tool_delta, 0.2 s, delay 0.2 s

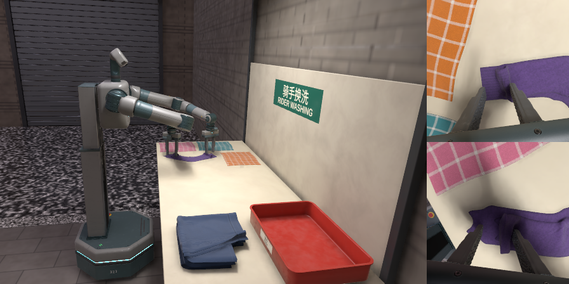R -286 751 2130, 0 100 0, 93 0 -36, 63. L -1 734 2181, 1 100 0, -80 1 -60, 50. Base. Camera 775, 1 29 96, 100 -4 0

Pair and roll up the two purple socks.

R500500503500500500500 L500500500 B500500500
